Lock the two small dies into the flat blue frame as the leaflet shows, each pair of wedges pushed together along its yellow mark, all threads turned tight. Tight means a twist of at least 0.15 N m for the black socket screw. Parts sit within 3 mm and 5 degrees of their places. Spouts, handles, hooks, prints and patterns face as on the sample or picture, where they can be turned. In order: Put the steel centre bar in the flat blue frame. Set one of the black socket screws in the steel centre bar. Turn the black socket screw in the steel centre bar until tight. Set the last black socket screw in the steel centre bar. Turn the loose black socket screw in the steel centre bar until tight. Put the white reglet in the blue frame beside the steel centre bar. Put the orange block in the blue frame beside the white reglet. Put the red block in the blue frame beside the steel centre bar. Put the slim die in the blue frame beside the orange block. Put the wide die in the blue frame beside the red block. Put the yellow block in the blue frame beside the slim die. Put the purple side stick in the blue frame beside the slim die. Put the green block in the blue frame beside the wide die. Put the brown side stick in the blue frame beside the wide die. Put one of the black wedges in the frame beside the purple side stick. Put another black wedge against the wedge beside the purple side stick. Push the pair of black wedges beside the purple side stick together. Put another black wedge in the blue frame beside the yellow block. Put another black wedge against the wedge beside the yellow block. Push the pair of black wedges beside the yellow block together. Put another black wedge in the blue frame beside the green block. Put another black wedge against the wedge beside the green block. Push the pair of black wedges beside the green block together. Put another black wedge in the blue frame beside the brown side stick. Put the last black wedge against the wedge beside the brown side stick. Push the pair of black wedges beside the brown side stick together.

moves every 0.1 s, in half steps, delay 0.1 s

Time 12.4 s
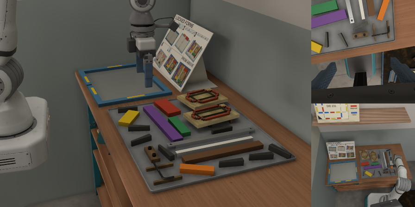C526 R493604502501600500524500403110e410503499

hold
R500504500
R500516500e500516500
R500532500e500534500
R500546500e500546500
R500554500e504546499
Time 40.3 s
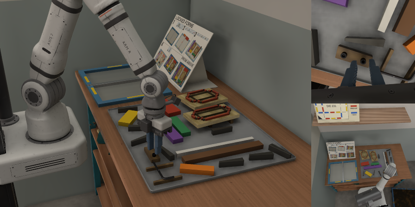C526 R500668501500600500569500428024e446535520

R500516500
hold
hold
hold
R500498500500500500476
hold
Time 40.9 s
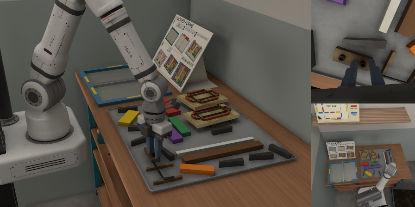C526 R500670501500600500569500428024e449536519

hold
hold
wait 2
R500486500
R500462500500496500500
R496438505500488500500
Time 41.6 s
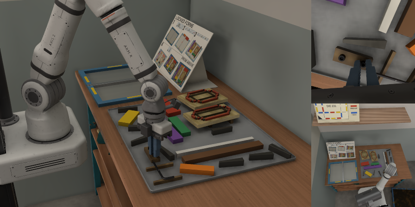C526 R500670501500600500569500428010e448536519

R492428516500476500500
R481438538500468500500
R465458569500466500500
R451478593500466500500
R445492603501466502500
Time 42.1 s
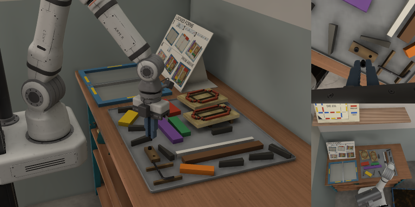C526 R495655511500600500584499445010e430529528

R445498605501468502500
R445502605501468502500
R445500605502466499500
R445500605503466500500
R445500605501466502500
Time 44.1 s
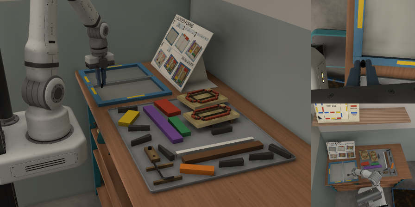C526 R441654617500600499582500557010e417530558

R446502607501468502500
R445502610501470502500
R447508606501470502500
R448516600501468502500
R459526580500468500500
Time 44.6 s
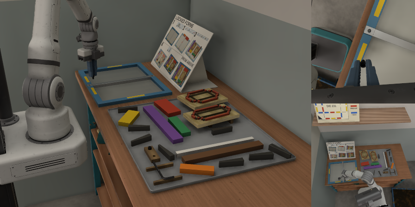C526 R427655643500600500564500577010e415536576

R475536552500470500500
R489532523503478500500
R497518507
hold
hold
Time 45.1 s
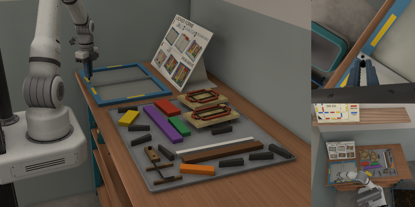C526 R423661653500600500549500587010e414540584

R500512500
R499526498
R499530498
R500524497
R500512497
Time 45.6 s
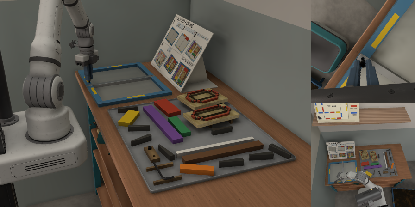C526 R423665652500600500549500587010e414542586

hold
R500500500
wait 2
R500502500
R500506500
R500510500
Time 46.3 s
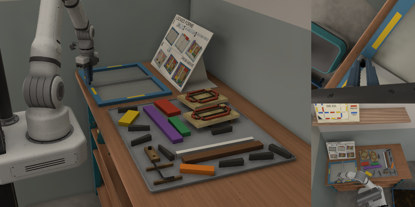C526 R423667652500600500549500587010e414542587

R500510500
R500510500
R500510500
R500508500
R500500500
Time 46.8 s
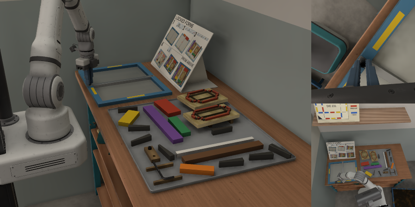C526 R423669652500600500549500587010e415543589

hold
hold
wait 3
R500500500500500500510
R500500500498500501509
hold
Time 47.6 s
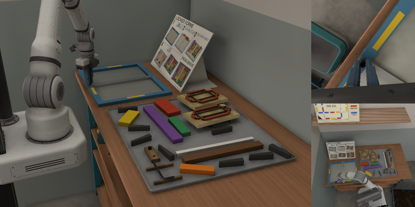C526 R423669652500600500549500587011e415543589

R500500500500500500500
R500500500500482500500
R500498500500446500500
R500498500500414500500
R500498500500402500500
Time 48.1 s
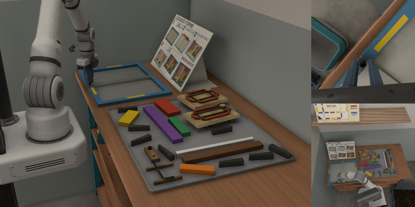C526 R423669652500600500535501594019e415543589

R500500500501400502500
R501500502501400502500
R502500499501400502500
R500500500500400500500
R500500500500400500500
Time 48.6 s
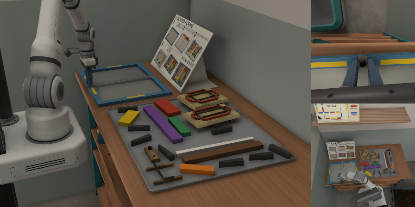C526 R423669652500600500444500583019e415543589

R501500502500398500500
R502498499501416502500
R500498500501454502500
R500500500500486500500
hold
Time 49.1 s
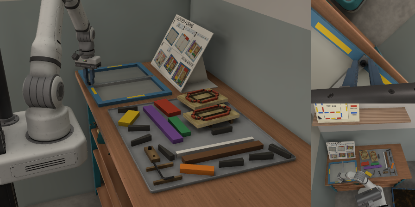C526 R423669652500600500406500533019e415543588

hold
R500498500500500500489
hold
hold
hold
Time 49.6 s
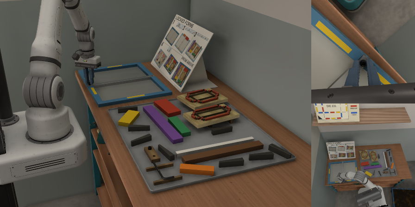C526 R423669652500600500406500533012e415543589

R500500500500506500500
R500500500500540500500
R500500500500580500490
R500500500500606500500
R500500500499612498500
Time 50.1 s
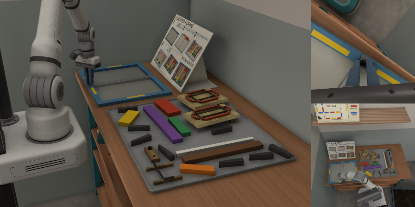C526 R423669652500600500423500564012e415543589

R500500500499612498500
R500500500499612498500
R498500501500614500500
R498500501499614498500
R498500501499612498500
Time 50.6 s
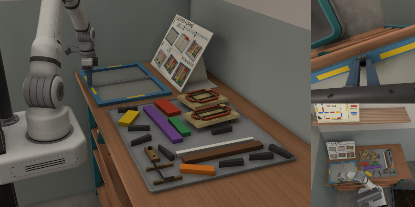C526 R423669652500600500510500599011e415543589

R500500503499612498500
R500500503502614499500
R501500502502614499504
R501500502502612499500
R501500502500612500500
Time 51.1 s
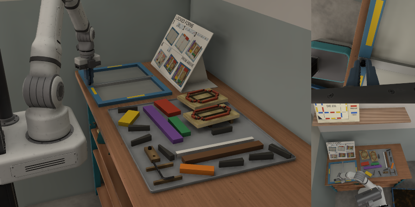C526 R423669652500600500588500547010e415543588

R501500502499614498500
R501500502499614498500
R501500502500612497500
R501500502500612497500
R501500502500612497500
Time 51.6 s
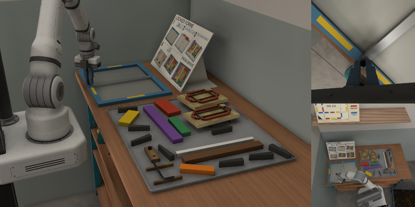C526 R423669652500600500589500454011e415543589

R501500502502614499500
R501500502502614499500
R501500502499614498500
R501502502499612498500
R501502502500612497500
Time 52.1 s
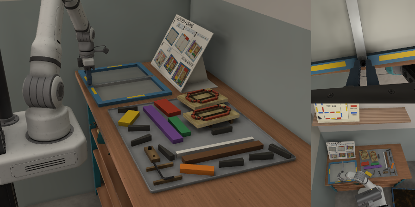C526 R423669652500600499510499401011e415544589

R503502500500612497500
R503502500502614499500
R503502500500614500500
R503502500499614498500
R503502500499612498500
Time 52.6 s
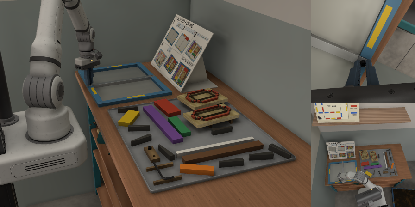C526 R423669652499600500430500429011e415543589

R503502500500608497500
R503502500500574497500
hold
R501500502500506500500
hold
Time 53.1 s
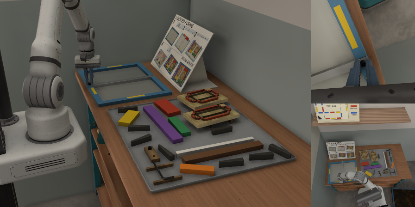C526 R423669652500600500400500492011e415544589

hold
R501500502500498500510
R501500502500498500509
hold
hold
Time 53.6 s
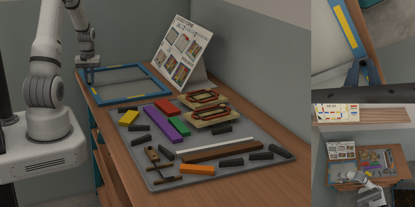C526 R423669652499600500400499493020e415544589

R499500498500480500500
R499500498500440500500
R500500500500404500500
R500500500501388502500
R500500500501388502500
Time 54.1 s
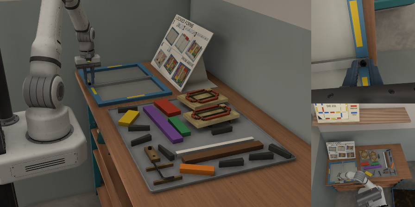C526 R423669652500600500414500449020e415544589

R502500499501388502500
R500500500500388500500
R500500500500386500500
R500500500500386500500
R500498500500388503500
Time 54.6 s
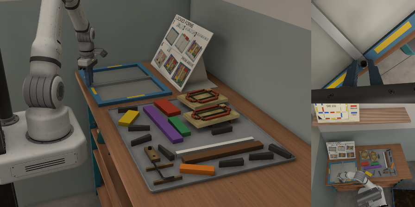C526 R423670652500600500494500400020e415544589

R500500500500388503500
R500500500500388500500
R499500498500386500500
R499498498500386500500
R500500500500388503500
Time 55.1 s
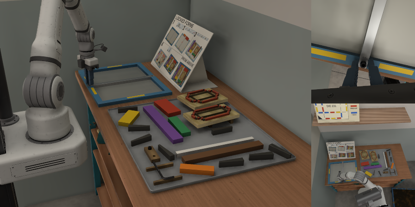C526 R423669652500600500579500439020e415544589

R500500500501388502500
R500500500501388502500
R500500500500386500500
R500500500500386500500
R500500500500386500500
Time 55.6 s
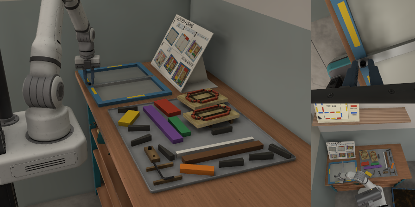C526 R423669652500600500595500532020e415544589

R500498500500388500500
R500498500500388500500
R500500500500388503500
R502500499500388503500
R502500499500386500500
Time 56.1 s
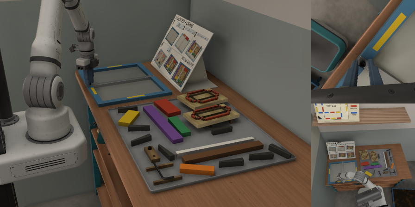C526 R423669652500600500536500593020e415544589

R500500500500386500500
R498500501501386502500
R500500500501388502500
R500500500501388502500
R500498500500388500500
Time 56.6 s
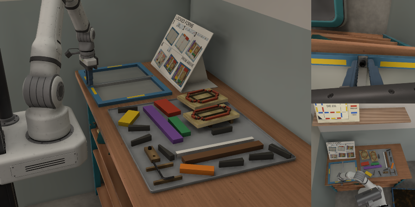C526 R423670652500600500435500576020e415544589

R500500500500406500500
R500500500500448500500
hold
R500500500500498500500
hold
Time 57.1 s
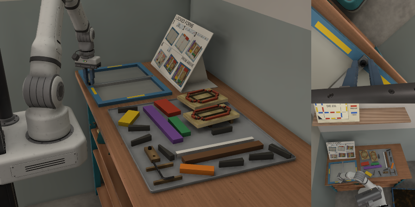C526 R423669652500600500406500534020e415544589

hold
R500498500500500500488
hold
hold
R500500500
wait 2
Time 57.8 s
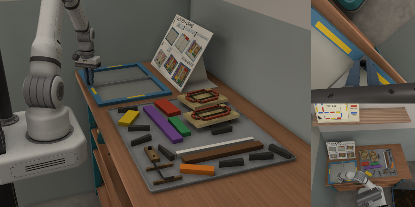C526 R423669652500600500406500533012e415544589

R500500500500506500500
R500500500500540500500
R500500500500580500500
R500500500500606500500
R500500500500612500500
R500500500499612498500
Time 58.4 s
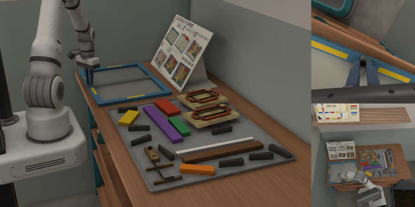C526 R423669652500600500437500578012e415544589

R500500500499612498500
R500500500499614498500
R498500501499614498500
R500500503499612498500
R500500503502612499500
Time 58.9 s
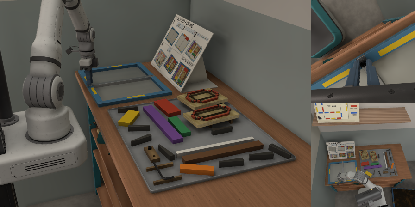C526 R423669652500600499530501596012e415544589

R500500503502614499500
R500500503502614499500
R500500503500612500500
R500502503500612500500
R500502503500612500500
